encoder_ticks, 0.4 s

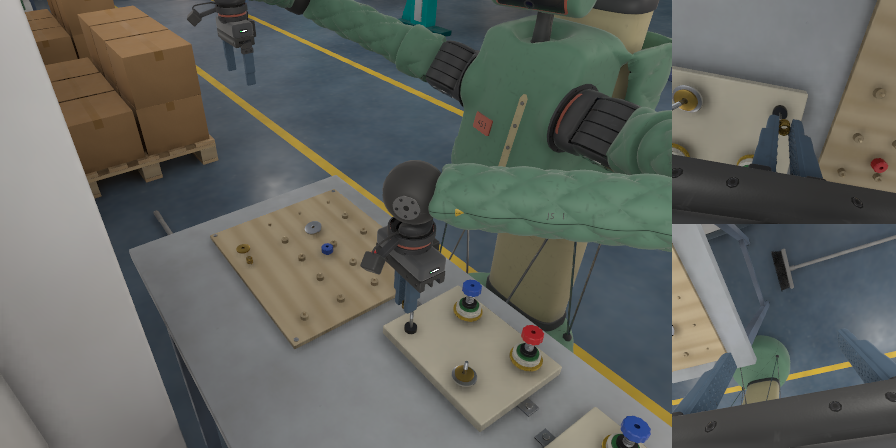R joints 125 64 -100 112 -68 104 -130, 645 -368 1091, 0 0 -100, 0 -100 0, 110. L joints 125 59 -119 118 105 -83 53, 664 313 913, 0 -1 -100, 0 -100 1, 13. Torso joints 465. Camera 1048 765 1497, -40 -70 -59, -86 52 -3
3473,2772,911,3318,1279,3231,563,110,3467,2724,693,3391,3248,1103,2655,13,465

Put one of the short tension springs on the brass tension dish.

3471,2772,910,3318,1277,3229,563,110,3491,2843,673,3377,3211,1046,2543,9,467
